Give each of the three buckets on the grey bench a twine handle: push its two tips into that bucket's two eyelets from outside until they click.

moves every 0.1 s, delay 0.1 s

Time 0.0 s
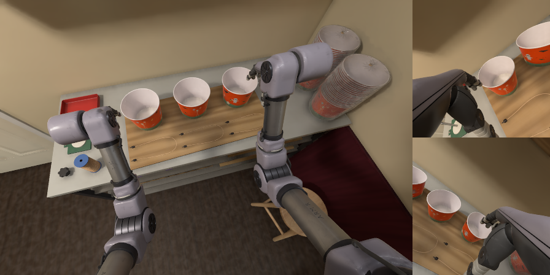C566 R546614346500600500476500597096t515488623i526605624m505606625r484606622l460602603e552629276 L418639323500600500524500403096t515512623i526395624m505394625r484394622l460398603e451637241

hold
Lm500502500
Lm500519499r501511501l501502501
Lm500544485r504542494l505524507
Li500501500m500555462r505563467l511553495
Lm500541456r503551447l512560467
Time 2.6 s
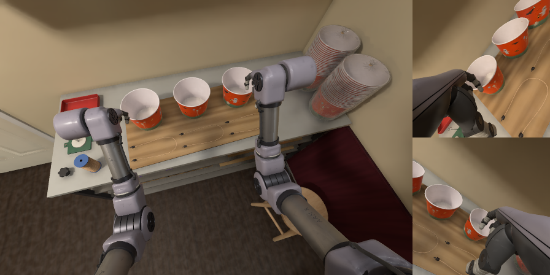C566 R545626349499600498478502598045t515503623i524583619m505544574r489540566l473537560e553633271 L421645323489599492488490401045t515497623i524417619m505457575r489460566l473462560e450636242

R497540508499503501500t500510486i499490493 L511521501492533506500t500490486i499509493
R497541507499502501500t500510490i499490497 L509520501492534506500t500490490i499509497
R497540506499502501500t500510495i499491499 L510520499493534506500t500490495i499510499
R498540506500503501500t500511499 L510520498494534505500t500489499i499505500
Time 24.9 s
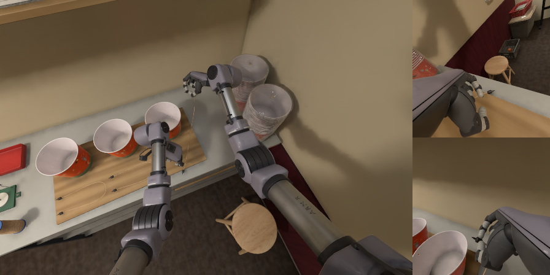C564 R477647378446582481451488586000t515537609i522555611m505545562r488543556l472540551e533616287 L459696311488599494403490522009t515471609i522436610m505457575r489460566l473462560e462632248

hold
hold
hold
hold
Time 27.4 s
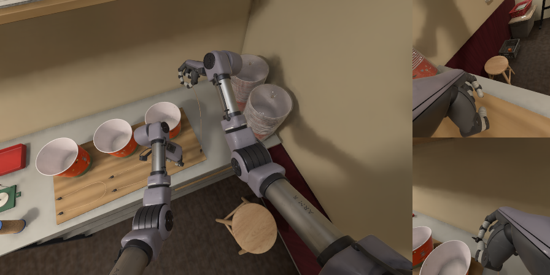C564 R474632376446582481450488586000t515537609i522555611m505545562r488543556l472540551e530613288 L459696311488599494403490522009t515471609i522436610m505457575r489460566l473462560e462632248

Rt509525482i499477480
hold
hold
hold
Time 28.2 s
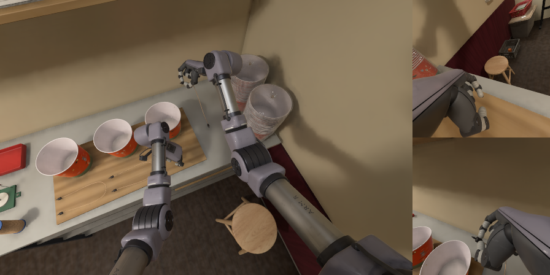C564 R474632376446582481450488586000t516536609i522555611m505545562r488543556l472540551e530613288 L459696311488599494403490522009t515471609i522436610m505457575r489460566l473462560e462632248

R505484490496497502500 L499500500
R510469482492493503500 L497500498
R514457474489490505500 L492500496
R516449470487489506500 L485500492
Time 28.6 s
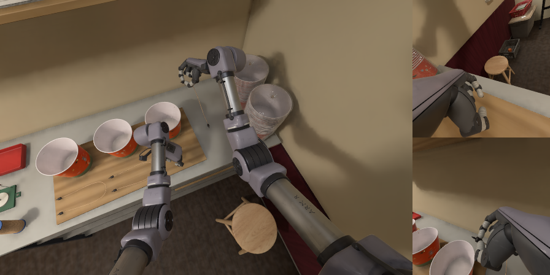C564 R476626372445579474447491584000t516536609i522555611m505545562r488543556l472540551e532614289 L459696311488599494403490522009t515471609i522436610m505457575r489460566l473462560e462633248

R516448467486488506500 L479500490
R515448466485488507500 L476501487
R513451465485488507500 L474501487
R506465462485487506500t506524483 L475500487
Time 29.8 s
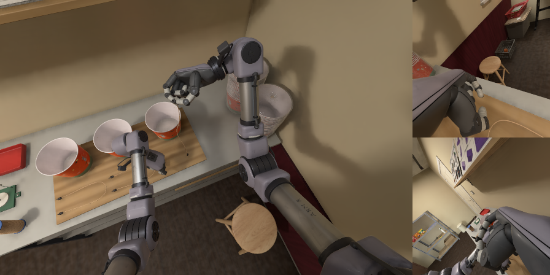C564 R476593320459531414412513547000t517537609i522555611m505545562r488543556l472540551e536621284 L440696301488599494403490522009t515471609i522436610m505457575r489460566l473462560e451639240

R470501479493495503500
R471500485
R476500489
R486500493500500500500
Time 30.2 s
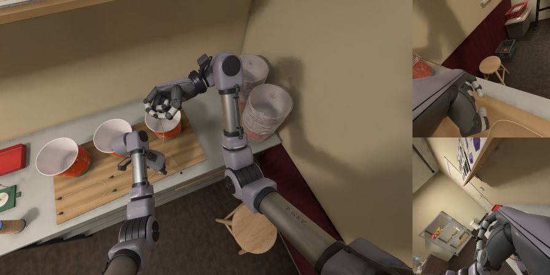C564 R464593310465520408408513538000t517537609i522555611m505545562r488543556l472540551e525622277 L440696301488599494403490522009t515471609i522436610m505457575r489460566l473462560e451639240

R494500497
R498500500
hold
hold
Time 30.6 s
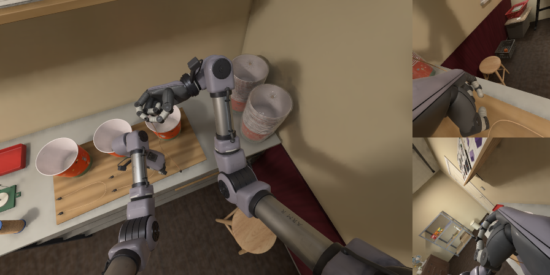C564 R460593308465520408408513537000t517537609i522555611m505545562r488543556l472540551e521622275 L440696301488599494403490522009t515471609i522436610m505457575r489460566l473462560e451639240

Rt505524484i498477479
hold
hold
hold
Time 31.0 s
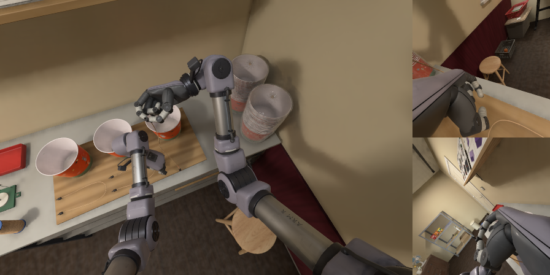C564 R460593308465520408408513538000t517537609i522555611m505545562r488543556l472540551e521622275 L440696301488599494403490522009t515471609i522436610m505457575r489460566l473462560e451639240

hold
hold
hold
hold
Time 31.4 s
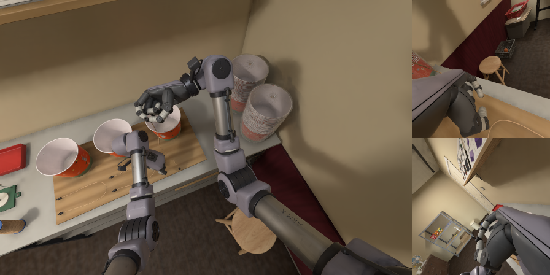C564 R460593308465520408408513538000t517537609i522555611m505545562r488543556l472540551e521622275 L440696301488599494403490522009t515471609i522436610m505457575r489460566l473462560e451639240

hold
hold
hold
hold
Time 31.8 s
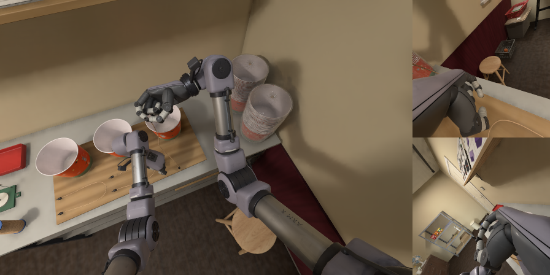C564 R460593308465520408408513538000t517537609i522555611m505545562r488543556l472540551e521622275 L440696301488599494403490522009t515471609i522436610m505457575r489460566l473462560e451639240

hold
hold
hold
hold
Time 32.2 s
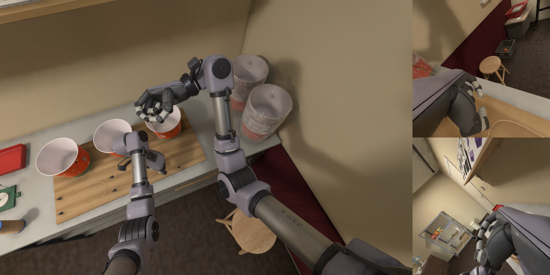C564 R460593308465520408408513538000t517537609i522555611m505545562r488543556l472540551e521622275 L440696301488599494403490522009t515471609i522436610m505457575r489460566l473462560e451639240

hold
hold
hold
hold
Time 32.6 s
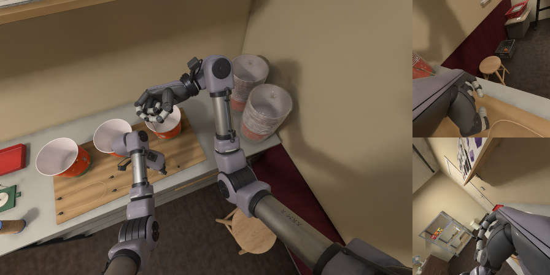C564 R460593308465520408408513538000t517537609i522555611m505545562r488543556l472540551e521622275 L440696301488599494403490522009t515471609i522436610m505457575r489460566l473462560e451639240

Rt505523485
hold
hold
hold
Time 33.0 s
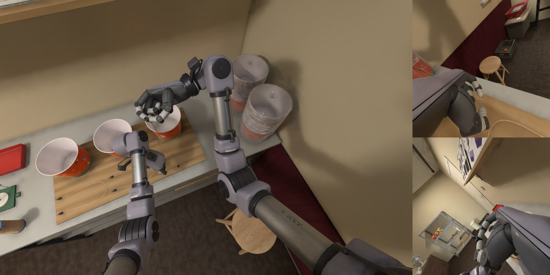C564 R460593308465520408408513538000t517537609i522555611m505545562r488543556l472540551e521622275 L440696301488599494403490522009t515471609i522436610m505457575r489460566l473462560e451639240

hold
hold
hold
hold
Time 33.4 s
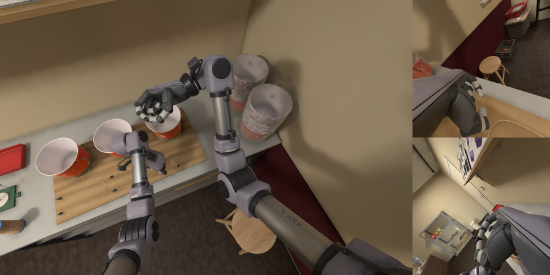C564 R460593308465520408408513538000t517536609i522555611m505545562r488543556l472540551e521622275 L440696301488599494403490522009t515471609i522436610m505457575r489460566l473462560e451639240

hold
hold
hold
hold
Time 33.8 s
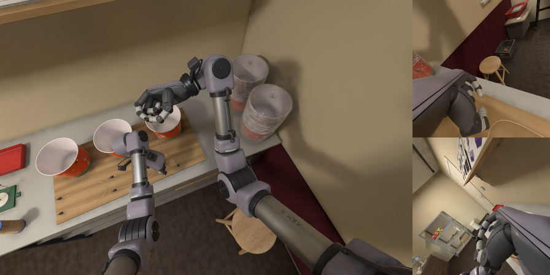C564 R460593308465520408408513538000t517536609i522555611m505545562r488543556l472540551e521622275 L440696301488599494403490522009t515471609i522436610m505457575r489460566l473462560e451639240

R504505501503503499500
R509511503506506497500
R520521508512511494500
R529529514517516491500t504523486i499477478
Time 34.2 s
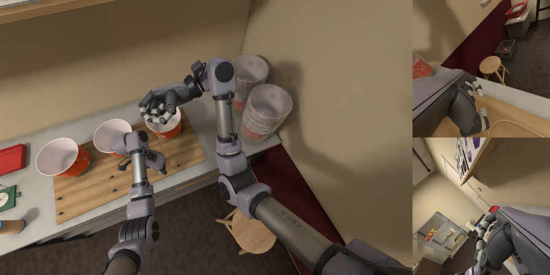C564 R463596309461526412411513544000t517536609i522555611m505545562r488543556l472540551e522623274 L440696301488599494403490522009t515471609i522436610m505457575r489460566l473462560e451639240

R534534524520520489500
R534536533521521489500
R532536542522520488500
R529537547522520488500
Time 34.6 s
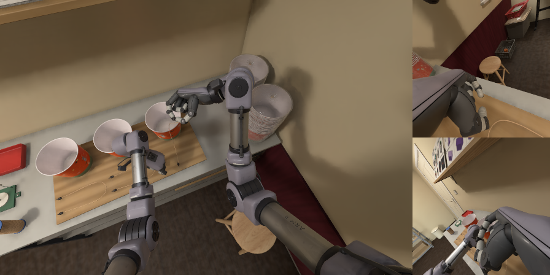C564 R476611321445555437429508570000t517536609i522555610m505545562r488543556l472540551e528630269 L440696301488599494403490522009t515471609i522436610m505457575r489460566l473462560e451639240

R525538548521521489500
R519539545519519490500
R509540542516515491500
R498540539511510494500 L500500501
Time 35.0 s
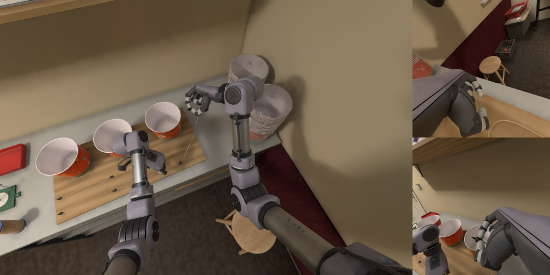C564 R485628342442576471451495587000t516536609i522555610m505545562r488543556l472540551e532634266 L440696301488599494403490522009t515471609i522436610m505457575r489460566l473462560e451639240

R489540536506505497500 L505501505
R485541535 L514502509
R485539534 L527503518500498499500
R486537532 L538504525500497499500
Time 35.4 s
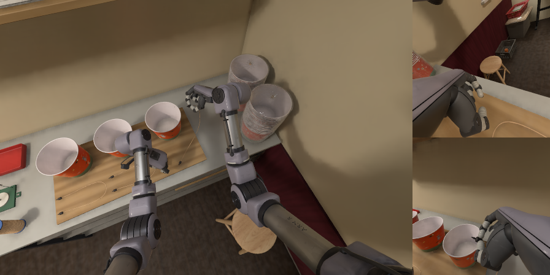C564 R481644357444580480455491589000t516536609i522555610m505545562r488543556l472540551e532633268 L444697304488599494403490522009t515471609i522436610m505457575r489460566l473462560e453638242

R489527524 L543505529500497500500
R492518516 L545505529500497500500
R496509507 L540505525
R498504502500501500500 L533504521501498500500
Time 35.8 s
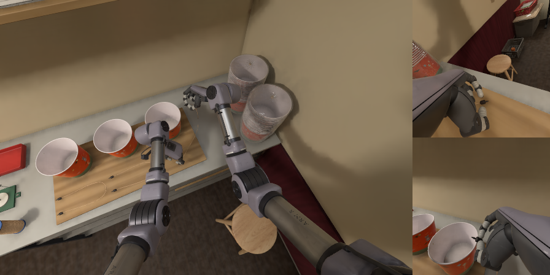C564 R477654365444580480455491589000t516536609i522555610m505545562r488543556l472540551e532628275 L462699315489599492402491518009t515471609i522436610m505457575r489460566l473462560e460630251

L519502513
L509501506
L502500502
hold
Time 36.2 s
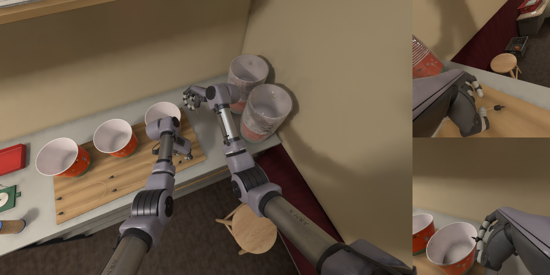C564 R477655365444580480456491589000t516536609i522555610m505545562r488543556l472540551e532628275 L469700320489599493402490517009t515471609i522436610m505457575r489460566l473462560e463624258

hold
hold
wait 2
L498503497500502500500
L496506494500504500500
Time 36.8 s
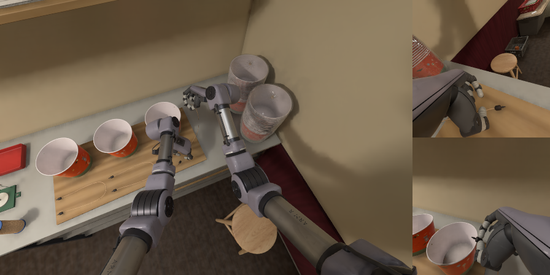C564 R476655365444580480456491589000t516536609i522555610m505545562r488543556l472540551e532628275 L469700320489599493402490517009t515471609i522436610m505457575r489460566l473462560e463624258

L494512491500507500500
L494515491500508500500t500496500i500502500
Rt503523486 L495517494500506500500t500493500i499506500
L498517497
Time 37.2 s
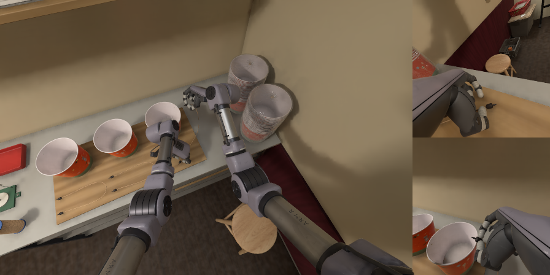C564 R476655365444580480456491589000t516536609i522555610m505545562r488543556l472540551e532628275 L467705317489599494404490526007t515469609i522437610m505457575r489460566l473462560e461623258

L500513499i499506500
L500508500i499506500
Lt500499500i499506500
Lt501499498i500504497
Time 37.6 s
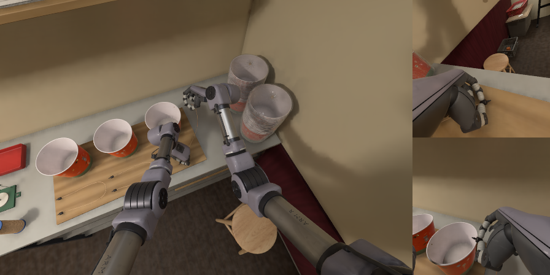C564 R477655365444580480456491589000t515536608i522555610m505545562r488543556l472540551e532628275 L466710316489599494404490527000t515464609i522444610m505457575r489460566l473462560e459619262

Lt501497497i500504496m500500498r500500498l500500498
Lt501493497i499506496m500500497
L500501500t501492497i499507497m500500497r500500497l500500498
Lm500500497l500499498
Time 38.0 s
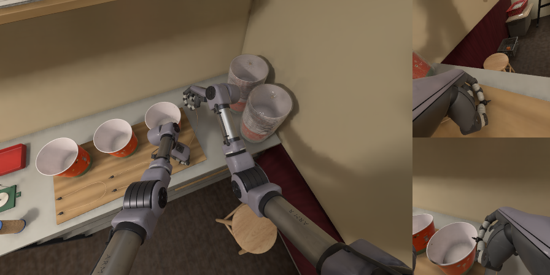C564 R476655365444580480456491589000t515536608i522555610m505545562r488543556l472540551e532628275 L466710316488599494404490527000t515465608i522445609m505456572r489460564l473462558e459618263

Lt501491497i499508496r500499498
L500500500
L501496500t501490496i499509495m500500499r500499499l500500499
L501491500i499510494m500500499r500500499
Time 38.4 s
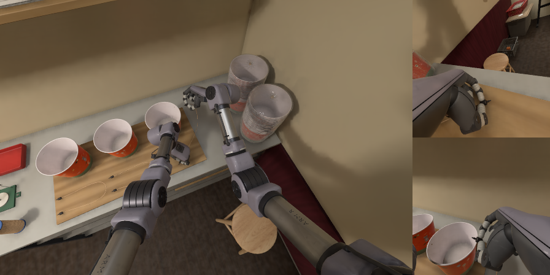C564 R476655365444580480456491589000t515536608i522555610m505545562r488543556l472540551e532628275 L466710317488599495404490527000t515464609i522445610m505456570r489459562l473461556e459617263

R500500500 L500485499499499501500t502489494i499511493l500500499
R499501501501500500500 L498480500498497502500
R498502503503500499500 L495481500495491504500t502488493i499512492m500500499r500500499l500500499
R497505503504499498500 L491484499492484506500
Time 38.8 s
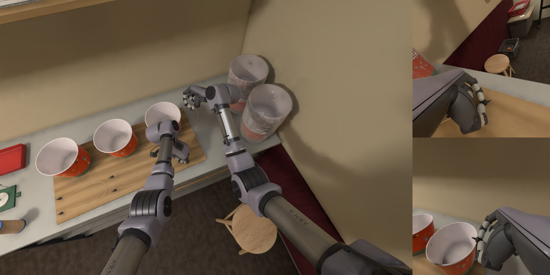C564 R476655366444580481456490589000t515536608i522555610m505545562r488543556l472540551e532628275 L466703316487599492404489524000t515464609i522445610m505456569r489459561l473462555e462624258

R496506504505499497500 L487484498490477509500t502487493i499513491m500500498
R496508505506499496500 L486483498488472511500
R496508505507499496500 L486483496488470512500t503485492i499515490r500500499
R495509504507499497500 L485482496489470512500
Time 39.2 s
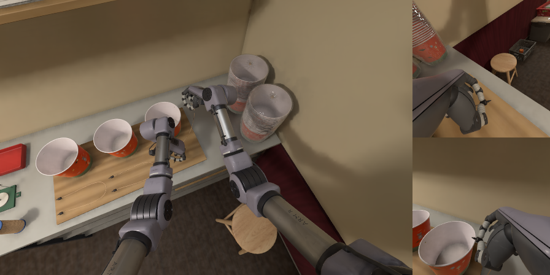C564 R475658368448584486454486588000t515536608i522555610m505545562r488543556l472540551e530627275 L460696315480594472403477493000t515464608i522445610m505456567r488459560l473462555e462626255

R496508504507499497500 L484483494490470512500
R496509505506499497500 L484484494489470513500t503483491i499516489m500499499r500499499l500499499
R496508505506499498500 L484485495488470512500
R496508505506499498500 L484485498487470512500t503482490i499517488l500499499
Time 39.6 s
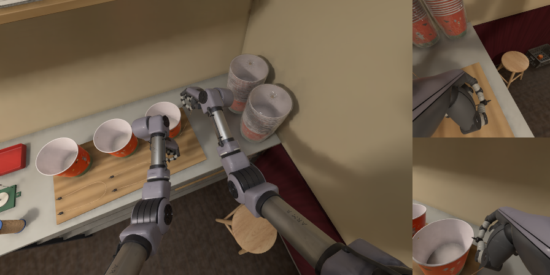C564 R473662370451587494452479585000t515536608i522555610m505545562r488543556l472540551e529627275 L454689312482584449420458458000t515464609i522445610m505456566r488458559l473461554e461629252

R496508504506499498500 L483487498487470512500
R496508505506499498500 L483489500487470513500t503481489i498518486m500500499r500500499l500500499
R496507505506499498500 L481492500488470513500
R496507504506499498500 L479494499488470513500t504480488i499519485
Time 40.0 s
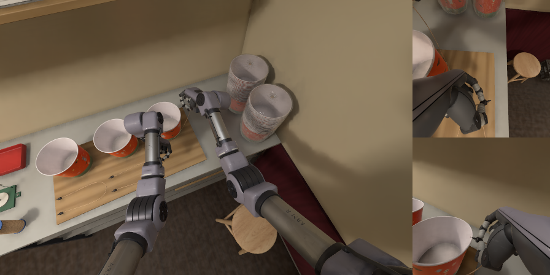C564 R472665372454589500450474582000t515536608i522555610m505545562r488543556l472540551e528626275 L447683310495571430452437440000t515464609i522445610m505455566r488458558l472461553e458628254

R496507503506500498500t505523487i499477477 L477496498489470513500
R496508503506500498500 L478498497491470513500t504479487i499520484m500500499r500500499l500500499
R497506503505500499500 L481500497494474512500
R498504503504500499500 L485500497496480510500t504478486i498521483m500500499
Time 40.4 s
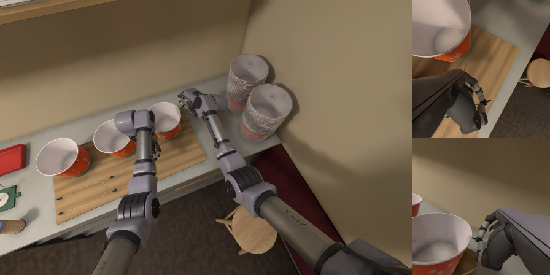C564 R470668374456590507448468579000t515536609i522555610m505545562r488543556l472540551e527626275 L439681309515561422491422437000t515464609i522445610m505455565r488458557l472461552e453626256

R499503502 L491500498497488506500
L496500499499495503500t504477485i498522482m500500499r500499499
hold
Lt505476484i498523481l500499499
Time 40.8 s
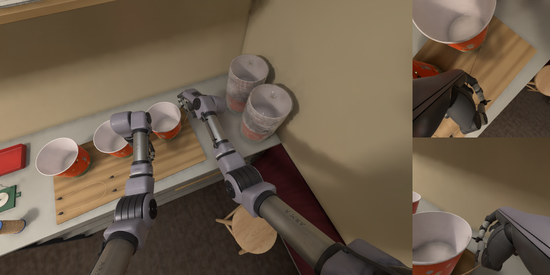C564 R470669375457590510448466579000t515536609i522555610m505545562r488543556l472540551e526625275 L436681308522560423507420440000t515464608i522445610m505456564r488458557l472461552e451627255

L500500499500500500500
hold
hold
R500500500500499500500
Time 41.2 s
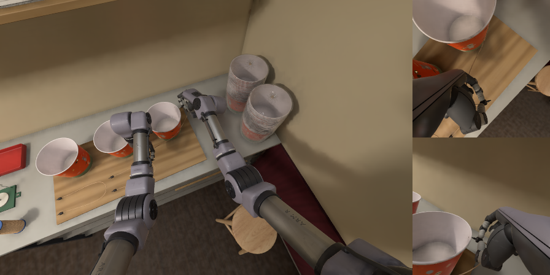C564 R470669375457590510448466579000t515536609i522555610m505545562r488543556l472540551e526625275 L436681308522560423507421440000t515464609i522445610m505456563r488457556l472460551e451627255

hold
hold
B504495505
B512483515
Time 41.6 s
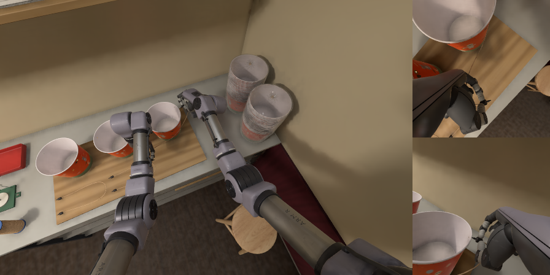C564 R470669375457590509448466578000t515536609i522555610m505545562r488543556l472540551e527625275 L436681308522560423507420440000t515464609i522445610m505456563r488457556l472460551e451627255

L501500502 B521472526
B525467530
B522471526
L499500500499500500500 B512483515
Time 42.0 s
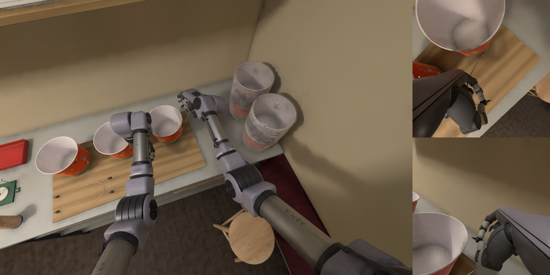C565 R473671374457590509447466578000t515536609i522555610m505545562r488543556l472540551e529627273 L439683307523560424508421440000t515464609i522445610m505456563r488457556l472460551e454629253

hold
hold
hold
hold
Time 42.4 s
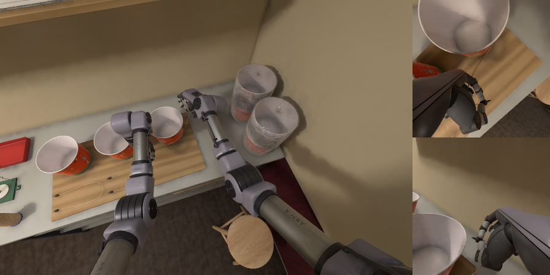C566 R471671371457590509448466578000t515536609i522555610m505545562r488543556l472540551e528627272 L437684305522559423507420440000t515464609i522445610m505456563r488457556l472460551e452629253

hold
hold
R499501500501500500500 L499498502501496502500
R499502501 L498495505503491504500
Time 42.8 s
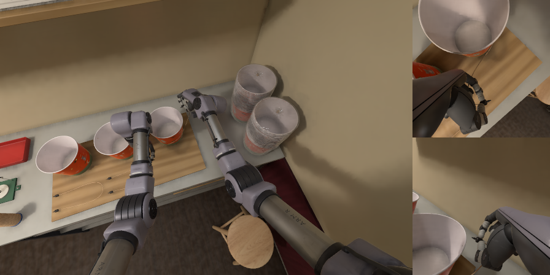C566 R472671372457590510448466578000t515536609i522555610m505545562r488543556l472540551e528627272 L438684305522560423507420440000t515464609i522445610m505456563r488457556l472460551e452629252

R498504501503500500500 L496490510505482507500
R498505503504500500500 L495488514508476509500
R497506502505501500500 L493487520511472512500
R497506503505501500500 L493489524512471513500
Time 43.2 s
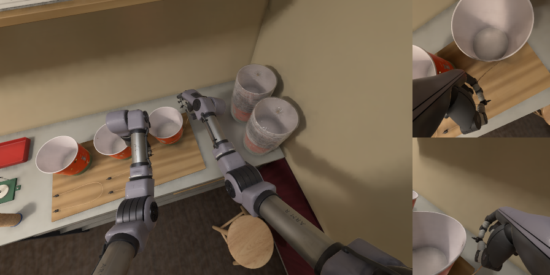C566 R471673373456589513448463577000t515536609i522555610m505545562r488543556l472540551e528627272 L436680311535569437532428439000t515464609i522445610m505456563r488457556l472460551e453631250

R497507502505501501500 L493491527512470514500
R497506503505501501500 L493493527512471514500
R497505502505501501500 L493495525512473514500
R497505501504501501500 L494498521511476512500
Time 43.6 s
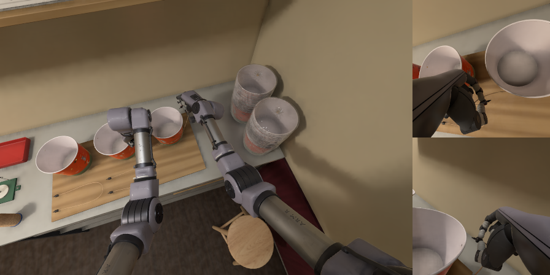C566 R469676374456587520449457575000t515536609i522555610m505545562r488543556l472540551e528627272 L433677323540585466569448450000t515464609i522445610m505456563r488457556l472460551e456632250

R498504501503500501500t505522488 L496500515507483508500
R499502501502500500500 L498500509504490505500
L498499504
L499500501501499501500
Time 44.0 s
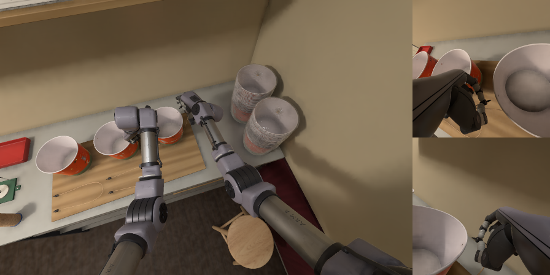C566 R469677375455586524450454573000t515536609i522555610m505545562r488543556l472540551e528627272 L432677329536592483584460462000t515464609i522445610m505456563r488457556l472460551e459631250

hold
hold
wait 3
R499502501 L500502500
R498505502500499500500 L500505501
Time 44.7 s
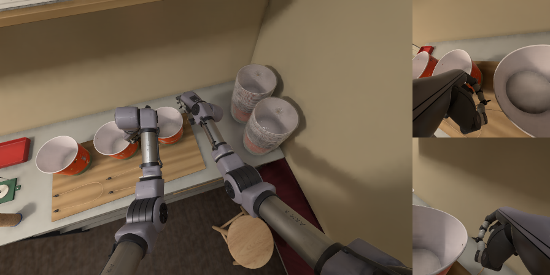C566 R469677374455586524450454573000t515536609i522555610m505545562r488543556l472540551e528627272 L431677329536592483584461462000t515464609i522445610m505456563r488457556l472460551e460631250

R498510504 L499509502500499500500
R498513504500498500500 L499512504
R498513503 L500513503
R498511500 L501512503
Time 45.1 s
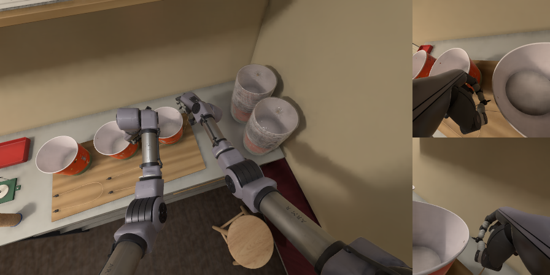C566 R468680376455586523449454572000t515536609i522555610m505545562r488543556l472540551e528624276 L431680330536592484584460463000t515464609i522445610m505456563r488457556l472460551e459631250

R497507497 L503507503
R496504495 L504503504
R496501495 L504501505
R496500496 L503500504
